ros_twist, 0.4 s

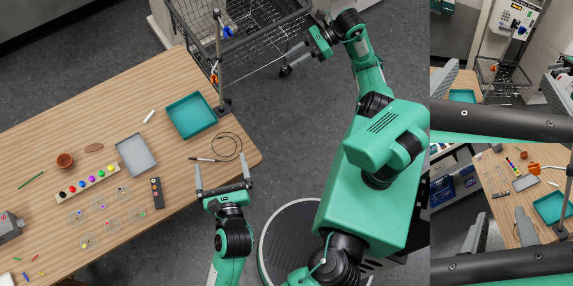R 382 -334 543, 66 61 -45, 62 -77 -14, 36. L 439 127 655, 52 -85 -7, -83 -52 19, 110. Camera 268 472 1628, 19 -37 -91, -92 -38 -4

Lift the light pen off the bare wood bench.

right_twist: {linear: {x: 0.120, y: 0.077, z: -0.190}, angular: {x: -0.18, y: 0.36, z: 0.14}}
right_gripper: {position: 0.036}
left_twist: {linear: {x: 0.000, y: 0.000, z: 0.000}, angular: {x: 0.00, y: 0.00, z: 0.00}}
left_gripper: {position: 0.110}
